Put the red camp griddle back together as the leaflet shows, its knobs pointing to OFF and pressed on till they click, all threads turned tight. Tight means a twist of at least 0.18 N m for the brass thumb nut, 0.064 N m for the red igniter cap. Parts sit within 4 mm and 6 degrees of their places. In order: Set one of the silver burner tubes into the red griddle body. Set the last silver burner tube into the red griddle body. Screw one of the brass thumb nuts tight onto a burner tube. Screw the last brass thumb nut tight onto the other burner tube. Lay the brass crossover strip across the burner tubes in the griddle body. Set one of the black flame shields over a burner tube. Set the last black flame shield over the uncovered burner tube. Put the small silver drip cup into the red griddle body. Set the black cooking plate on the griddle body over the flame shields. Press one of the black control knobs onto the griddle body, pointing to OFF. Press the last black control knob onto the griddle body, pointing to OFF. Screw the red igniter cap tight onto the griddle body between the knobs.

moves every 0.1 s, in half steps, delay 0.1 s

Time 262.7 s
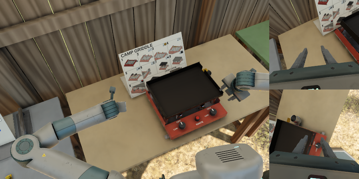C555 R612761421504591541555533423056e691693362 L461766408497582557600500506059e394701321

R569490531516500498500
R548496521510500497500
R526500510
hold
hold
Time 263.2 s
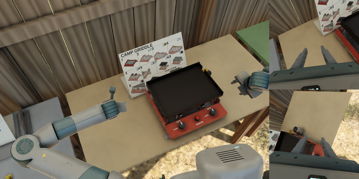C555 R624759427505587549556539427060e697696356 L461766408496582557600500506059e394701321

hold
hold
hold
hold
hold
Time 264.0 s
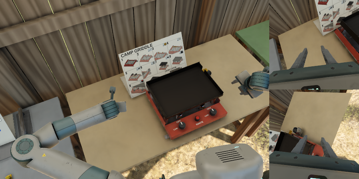C555 R624759427505587549556539427060e697696356 L461766408496582557600500506059e394701321

done
